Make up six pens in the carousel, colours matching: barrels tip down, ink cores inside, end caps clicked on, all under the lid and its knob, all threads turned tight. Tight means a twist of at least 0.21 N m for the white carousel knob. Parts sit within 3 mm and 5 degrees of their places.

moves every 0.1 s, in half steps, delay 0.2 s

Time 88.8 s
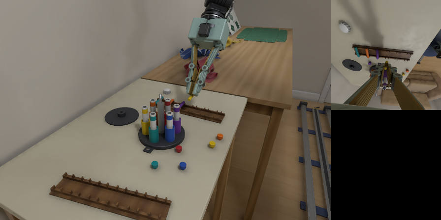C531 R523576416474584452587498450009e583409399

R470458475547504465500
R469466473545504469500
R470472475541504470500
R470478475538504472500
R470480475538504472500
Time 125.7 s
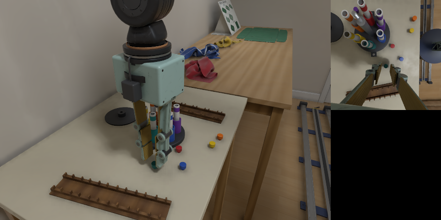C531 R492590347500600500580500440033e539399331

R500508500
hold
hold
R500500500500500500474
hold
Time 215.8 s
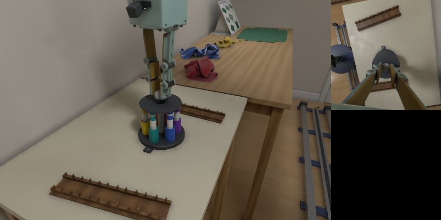C531 R496561382501600500441500580029e561386345

R498500501501584502500
R498500501501584502500
R498500501501584502500
R497500499500584500500
R498500501500584500500
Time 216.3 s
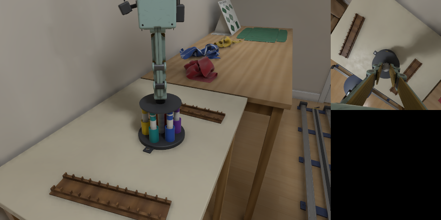C531 R496561382500600500513500599029e561385345

R498500501500584500500
R498500501500584500500
R498500501500584500500
R498500501500584500500
R498500501500584500500
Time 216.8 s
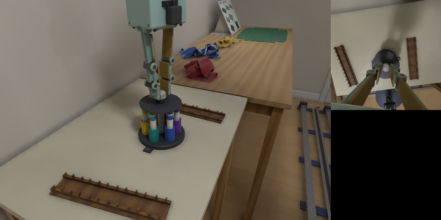C531 R496561382500600500578500562029e561386345

R498500501500584500500
R498500501500586500500
R498500501500584500500
R498500501500584500500
R498500501502584499500
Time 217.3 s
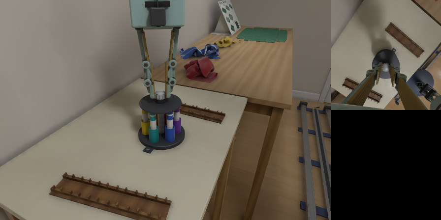C531 R496561382500600499599500490029e561386345

R498500501502584499500
R498500501500584500500
R498500501499584503500
R500500500499584503500
R500500500502584499500
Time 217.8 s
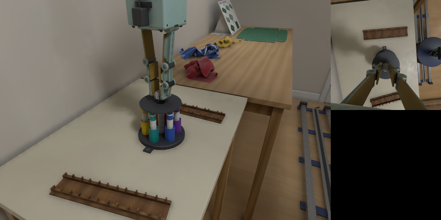C531 R496561382500600500565500424029e561386345

R500500500502584499500
R500500500500584500500
R500500500499582503500
R500500500501556502500
R500500500500524500500
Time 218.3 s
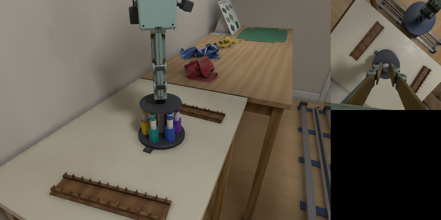C531 R496561382500600500494500400029e561386345

hold
hold
R500500500500500500510
hold
hold
